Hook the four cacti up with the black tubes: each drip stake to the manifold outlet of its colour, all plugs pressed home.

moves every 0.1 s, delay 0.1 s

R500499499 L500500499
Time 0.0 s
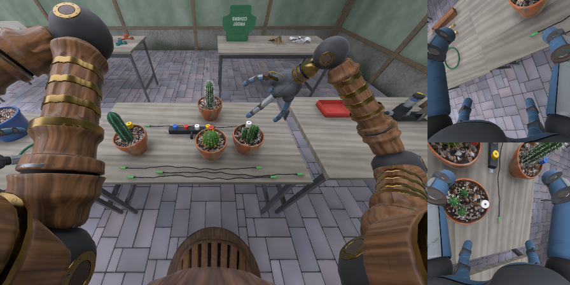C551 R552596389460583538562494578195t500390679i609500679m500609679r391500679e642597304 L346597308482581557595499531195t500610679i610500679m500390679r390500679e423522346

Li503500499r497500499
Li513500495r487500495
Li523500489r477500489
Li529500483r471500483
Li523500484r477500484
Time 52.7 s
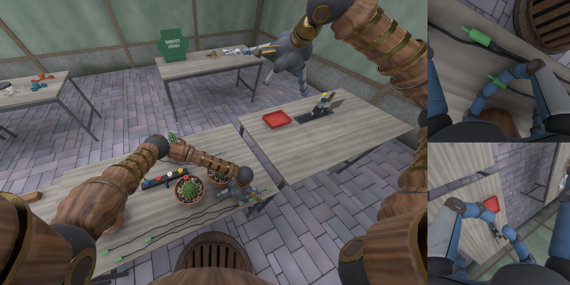C551 R557566394500582557560454565025t500478663i644500659m500522663r356500659e641553312 L533721325500600501509501400008t500513662i641500662m501485661r363500665e435619340

hold
L499498499i492500506r508500506
L499494499
L499486499i492500506r508500505
L499477499i492500505r508500505e497489506
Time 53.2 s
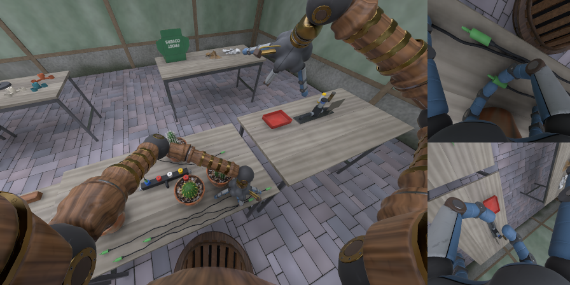C551 R557566394500582557560454565025t500478663i644500659m500522663r356500659e641553312 L533719325500600501509501400008t500513662i635500666m501485661r369500669e434618341

L498467499i492500505r506500504e497483509
L498459499i492500505r507500504e496480510
L498455499i492500505r504500502e496480509
L497454499500499500500i491500505r501500500e495479509
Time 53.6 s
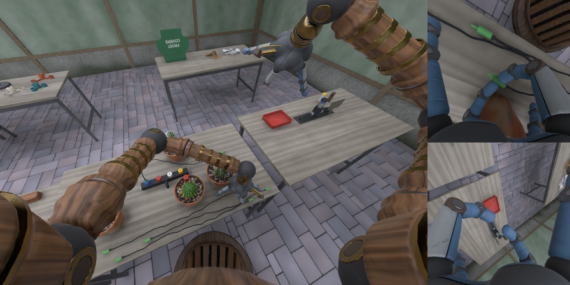C551 R557566394500582557560454565025t500478663i644500659m500522663r356500659e641553312 L533704325501600501509501400007t500512662i626500672m501485661r377500674e432609344

L495449498500498500500i492500504r501500500e494478509
L492443499500497500500r503500501e491474510
L486440499501496499500i496500502r504500502e485472509
L479442498502494498500r504500502e478474506
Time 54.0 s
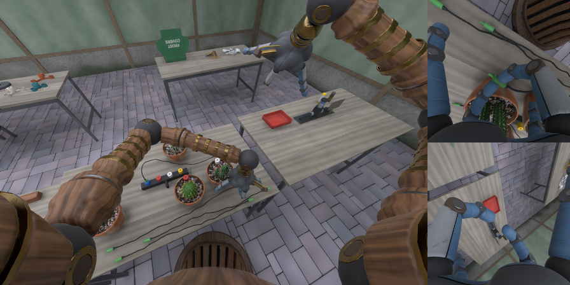C551 R557566394500582557560454565025t500478663i644500659m500522663r356500659e641553312 L530680325502600502513501401007t500512662i617500676m501485661r380500675e427598348

L468449498503491497500e465478502
L458459500504488496500e452483497
L448470506505486496500e441489490
L444479513504485496500e434495482
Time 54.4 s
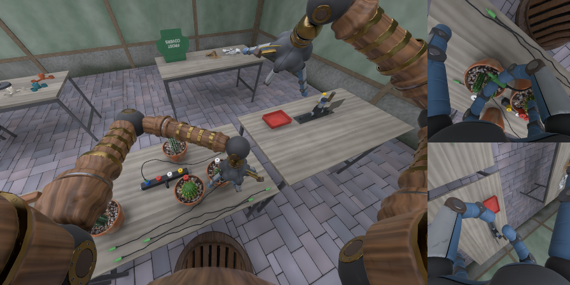C551 R557566394500582557560454565025t500478663i644500659m500522663r356500659e641553312 L516660325507599508528506404007t500512662i616500677m501485661r383500677e407591347

L448485526501487498500e438491480
L456488537498488500500
L470490545496486503500
L483493548494483504500e492492498
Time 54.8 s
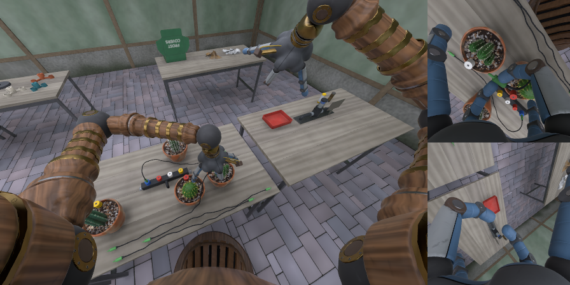C551 R558566394500582557560454565025t500478663i644500659m500522663r356500659e642553312 L496653339508599510547505412007t500512662i615500677m501485661r383500677e386587340

L500498545493477503500e511497506
L514503539494473503500e524505511
L522511535496475502500e534508513
L524516533498481502500e533508512
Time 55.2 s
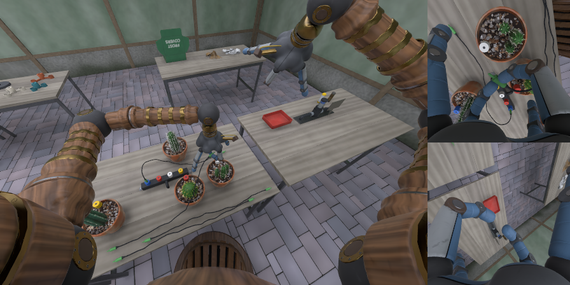C551 R558566394500582557560454565025t500478663i644500659m500522663r356500659e641553311 L497654357502600501574500433007t500512662i615500677m501485661r383500677e394588343

L519515524500489501500
L511510514501496500500
L504505506
hold
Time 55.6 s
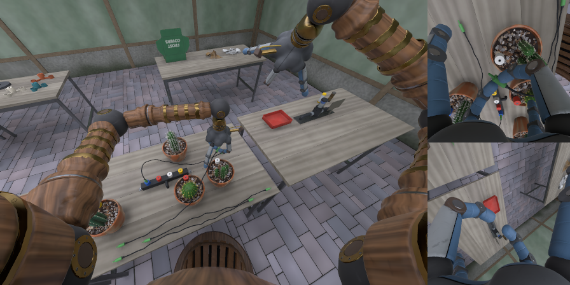C551 R558566394500582557560454565025t500478663i644500659m500522663r356500659e641553311 L504659367500600499583500444007t500512662i615500677m501485661r383500677e401590345

hold
hold
hold
hold
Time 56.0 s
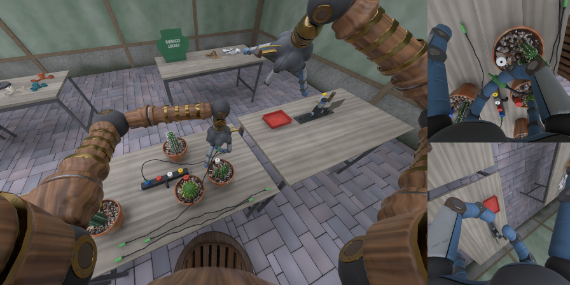C551 R558566394500582557560454565025t500478663i644500659m500522663r356500659e641553311 L504660367500600500583500444007t500512662i615500677m501485661r383500677e402590345

L500499499
hold
L500499498
hold
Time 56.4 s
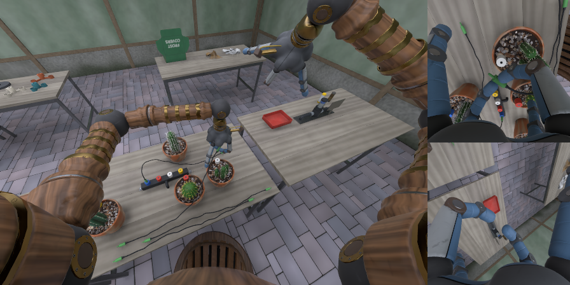C551 R558566394500582557560454565025t500478663i644500659m500522663r356500659e641553311 L504660367500600500583500444007t500512662i615500677m501485661r383500677e402590345

hold
hold
L502506504
L504516508
L504529508e510514499
